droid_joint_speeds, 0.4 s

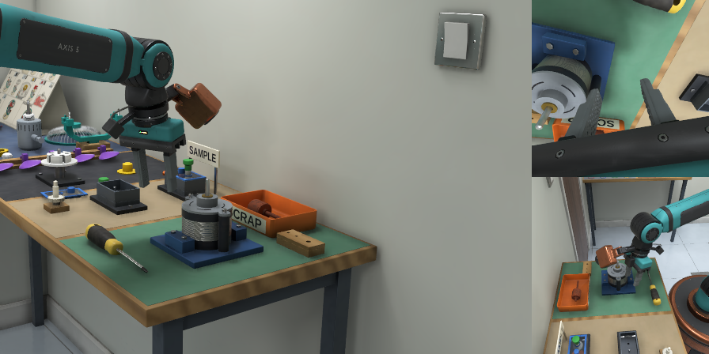R joints 0 -6 106 1 68 -8, 644 -6 111, 19 2 -98, -13 99 -1, 50. Camera -278 -803 442, 83 51 -25, 53 -85 4

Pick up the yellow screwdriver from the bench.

[-0.32, -0.10, 0.16, -0.61, -0.06, 2.01, 0.54]
